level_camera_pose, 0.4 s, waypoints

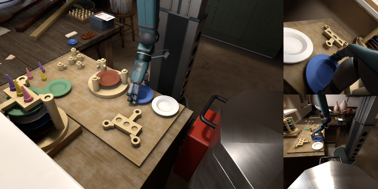R 21 548 568, 7 99 -9, -48 -4 -87, 96, tips 16 -16 121, 21 105 124, 4 102 125. Camera 1294, 4 70 72, 100 -5 0
R505637392507599491452496413096t500500500i500500500m500500500

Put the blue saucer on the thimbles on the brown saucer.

R504618392507599491452496413090t499507502i499491503m500495501
